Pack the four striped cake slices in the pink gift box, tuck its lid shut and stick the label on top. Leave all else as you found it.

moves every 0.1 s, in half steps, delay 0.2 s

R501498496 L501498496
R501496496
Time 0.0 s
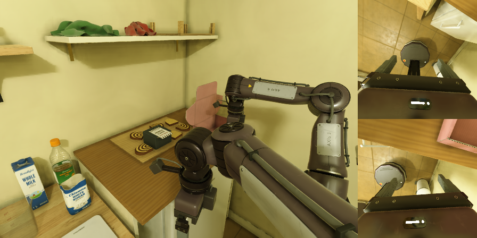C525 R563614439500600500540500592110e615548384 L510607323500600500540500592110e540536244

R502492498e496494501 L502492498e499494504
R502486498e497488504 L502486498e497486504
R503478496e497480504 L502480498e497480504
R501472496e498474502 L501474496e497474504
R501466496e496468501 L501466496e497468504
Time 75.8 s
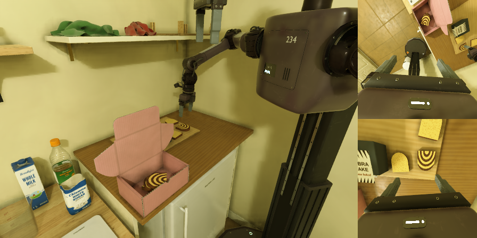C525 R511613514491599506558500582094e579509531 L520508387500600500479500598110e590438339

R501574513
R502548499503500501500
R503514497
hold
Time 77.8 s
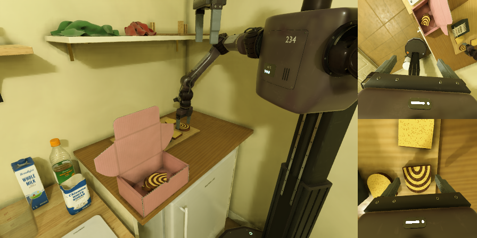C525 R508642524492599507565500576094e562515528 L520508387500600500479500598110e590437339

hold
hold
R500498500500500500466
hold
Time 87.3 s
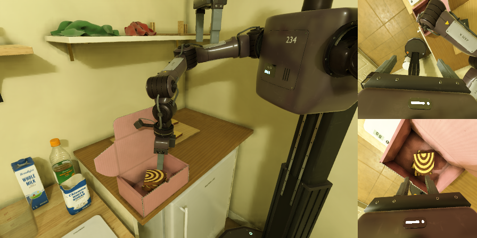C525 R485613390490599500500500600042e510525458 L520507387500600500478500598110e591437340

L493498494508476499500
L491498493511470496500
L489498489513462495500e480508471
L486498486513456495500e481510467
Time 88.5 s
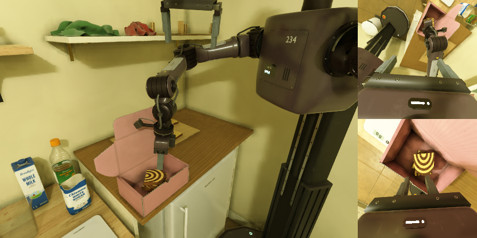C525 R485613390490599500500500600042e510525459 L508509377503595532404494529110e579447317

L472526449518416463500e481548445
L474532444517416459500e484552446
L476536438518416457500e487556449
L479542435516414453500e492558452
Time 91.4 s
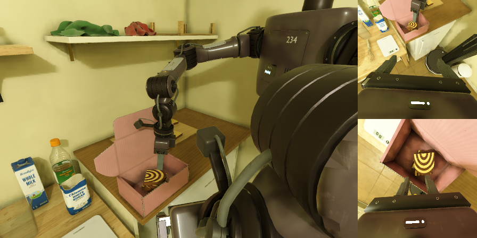C525 R485613390490599500500500600042e510525459 L510570303486571569598500521110e594504272

L501498504 B499510486
B499517476
B499524466
B499530457
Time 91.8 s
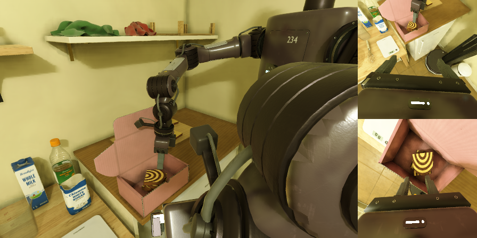C525 R485613391490599500503500600042e511525459 L508570304488571570598499518110e592504271

B499535449
B500540442
B500545435
B500548430
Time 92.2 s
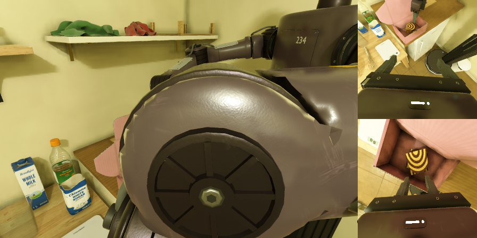C525 R487613395490599502517500599042e522525459 L498570306498571571600500504110e578504262

B500551426
B500553423
B500555421
B501555421
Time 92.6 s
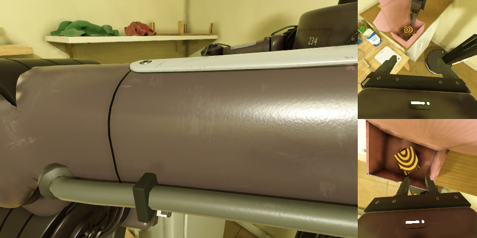C525 R492613401490599504538500592042e539525456 L482570312513571570598499482110e552504252

B501555421
B500553423
B500551426
B500548430
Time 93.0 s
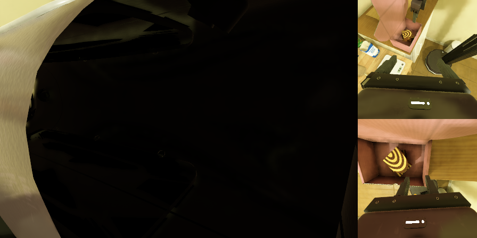C525 R497613406491599506557500582042e557525448 L469570320528571565592499461110e520504247

B500544436
B499539443
B499535450
B499529457
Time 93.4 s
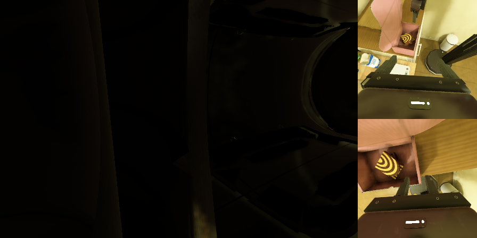C525 R504613410493599508575500566042e571525438 L456571334542571557580499441110e492504250

B500523466
B500517476
B499510485
hold
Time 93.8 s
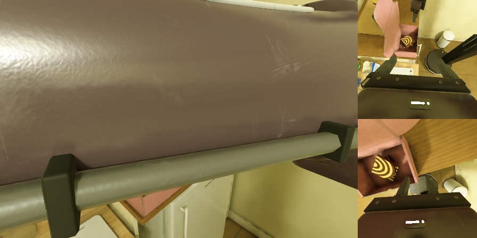C525 R508613411494599508582500557042e579525431 L451570341549571551573499431110e475504254

hold
hold
hold
hold
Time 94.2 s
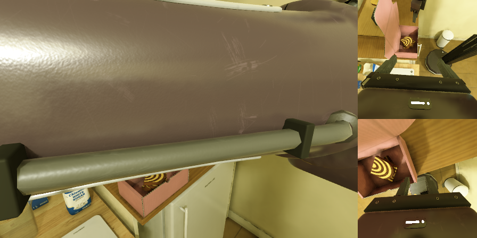C525 R509613412494599509583500555042e581525429 L451570343550571550571499430110e472504255

hold
E510500
E535500
E567500
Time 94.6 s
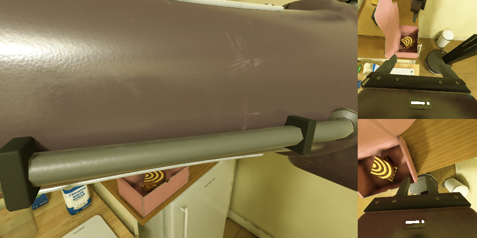C525 R509613411494599509583500555042e580525429 L451571343550571550572499430110e472504255

E594500
E604500
E594500
E565500
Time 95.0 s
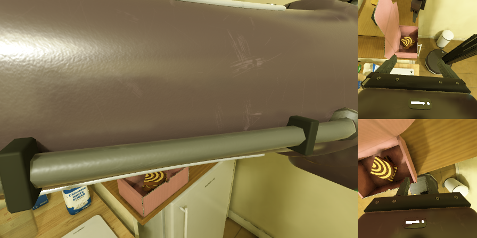C525 R509613412494599509583500555042e580525429 L451570343550571550572499430110e472504255

hold
hold
hold
hold
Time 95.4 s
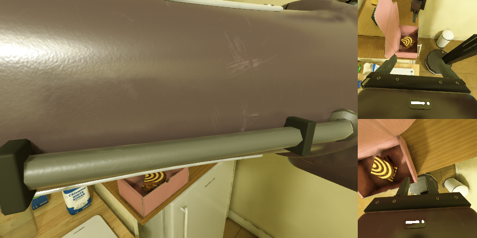C525 R509613411494599509583500555042e580525429 L451571343550571550572499430110e472504255

hold
hold
R501490507500484503500 L478524518500500500460
R501480516500468506500 L453550537500498500460
R500478520500464506500 L445562547500498500460
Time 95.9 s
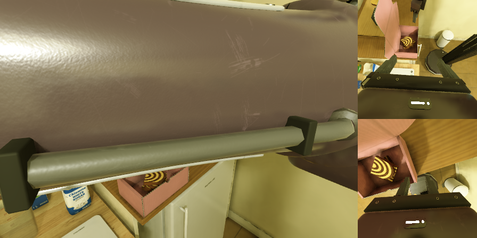C525 R509613411494599508582500557042e580525429 L450571343550571551572500430110e472504255

R498478521500464506500 L446560547
R500476517501464507500 L448556547500498503460
R501476516501464507500 L454550547500496503460
R503476514500464506500 L467542549501496501472
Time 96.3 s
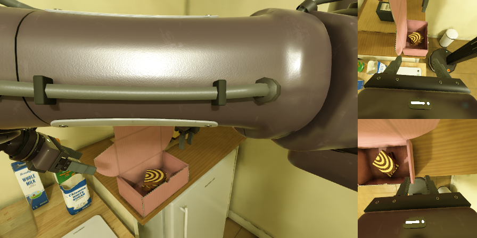C525 R508608416487599506564503577042e585522432 L437584353550570551572499431076e467506273

R501476516500464506500 L477532548
R501476516500464506500e510478507 L481528552
R500476517500464506500 L485522551
R500478517501464507500 L495512532
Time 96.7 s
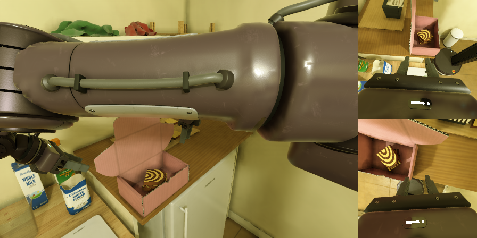C525 R508604419482598502540505592042e590519435 L429593364549570552573500432042e466513292

R500478517501464507500 L501502510
R501476513501464504500
R501474513501464504500
R501476516500464506500
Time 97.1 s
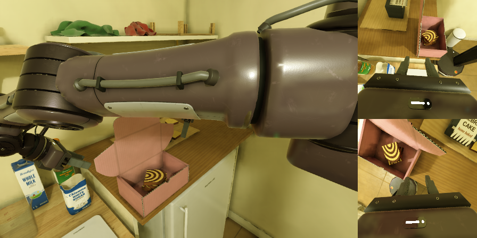C525 R507599423477597497513506599042e594515437 L427596370549570552573500432042e468518304

R500480517500464506500
R501478518501464507500
R503478517501464507500
R504478516500464506500
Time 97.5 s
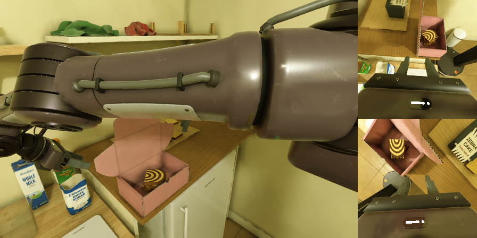C525 R506594426475596491484505599042e596512438 L427596370548570552573500432042e468518303

R503476514500464506500
R501478516500464506500e489480497
R498480516500464506500
R495480518501464507500
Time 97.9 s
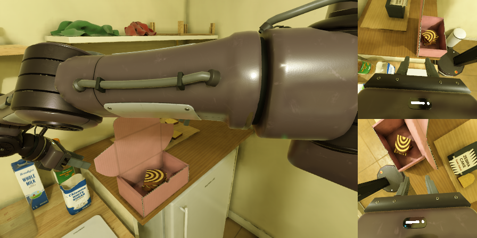C525 R506589430474595484458504590042e598509438 L427596370548571552573500432042e468518303

R493486521501464504500
R481494527501468504500
R470506529501472504500
R461520529500482503500
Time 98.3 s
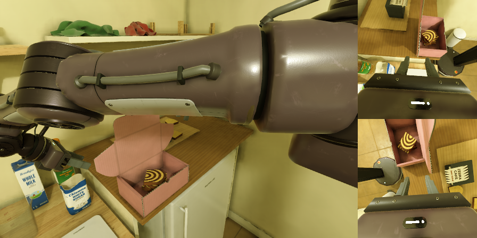C525 R504586435476594477434501575042e595505437 L427596370548571552573500432042e468517304

R459528526
R473520515
hold
hold
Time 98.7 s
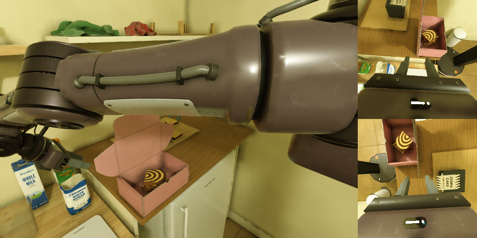C525 R496590441477594474426501568042e581506431 L427596370548571552573500432042e468517304

hold
hold
hold
L507498499
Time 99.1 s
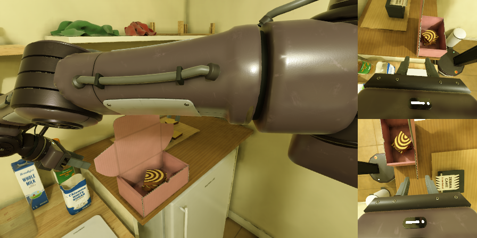C525 R495591442477594475427500568042e579507430 L427596370548571552573500432042e468517304

R507502499 L511496497
hold
hold
hold
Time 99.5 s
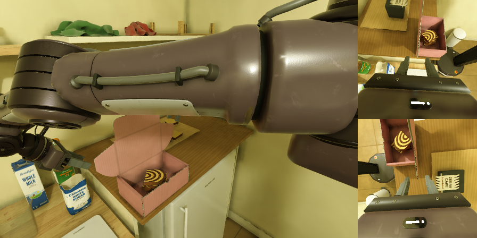C525 R495591442477594475427500568042e579507430 L428596370548570552573500432042e468517303

hold
R500526492 L524518513
R495552483 L539538526
R495556483 L539542529
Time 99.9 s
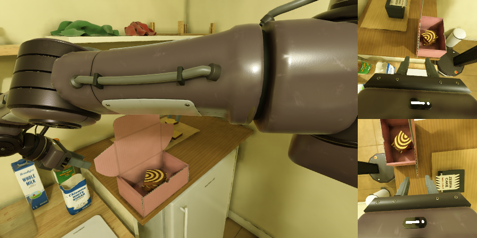C525 R495591442477594475427500568042e580507430 L428596370548571552573500432042e468516303

R493544487 L529532525
R499528490 L522520515
R503512494 L514506506
L510500499
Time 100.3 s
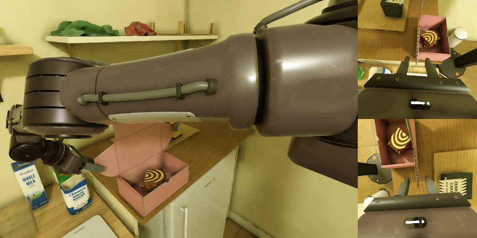C525 R492603439477594475427501568042e576513428 L435605376548570552573500432042e469521304

R506498497
hold
R504500499500500500460 L506496500500500500460
R506500497500500500460 L506498500500500500460
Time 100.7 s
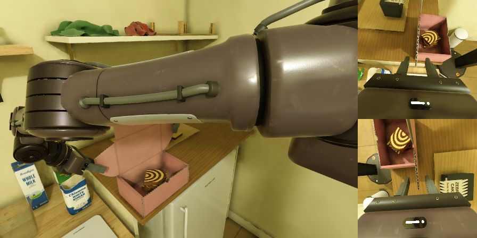C525 R492604438477594475427500568042e576514427 L435605376548570552573500432042e469522304

R507498499500500500460 L507498499500500500460
hold
R506498497501500501469 L506496497
L506496497499500501468
